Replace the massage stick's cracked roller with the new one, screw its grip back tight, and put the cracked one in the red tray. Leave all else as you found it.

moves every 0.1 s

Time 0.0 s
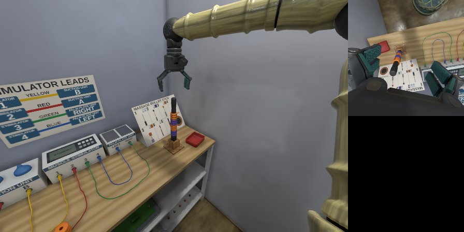C528 R499543398500600500403500476112e590483320 E485528

hold
E504509
E514528
E523546
E524548
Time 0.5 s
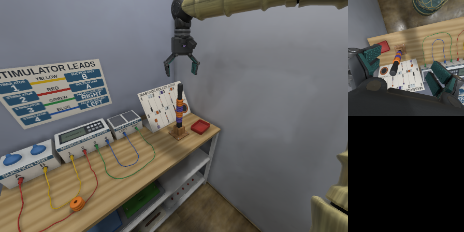C535 R510541399500600500402500482112e596481314 E489535

E517533
hold
hold
hold
hold
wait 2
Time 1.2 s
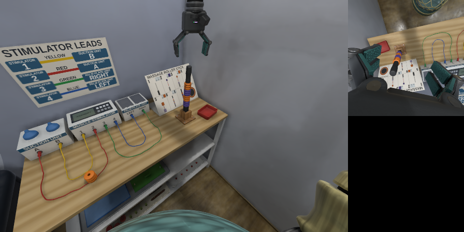C540 R517539399500600500401500486112e600479311 E491540

R500501505500514500460
R500503511500529500460
R499504515500539500460e480489497
R500504517500545500474e477489497
R502504518501548500500e473488496
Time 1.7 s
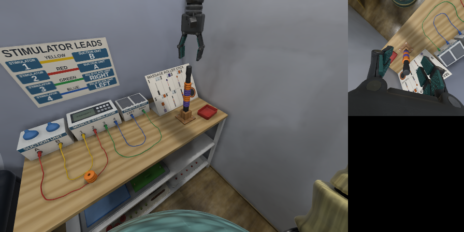C540 R518541406500600499413500550070e591474310 E491540

R501504517501548500500e470488496
R500504518500548500500e468489498
R500505518500548500500e467491500
R501505519501548500500e467493500
R501504518501548500500e466494501
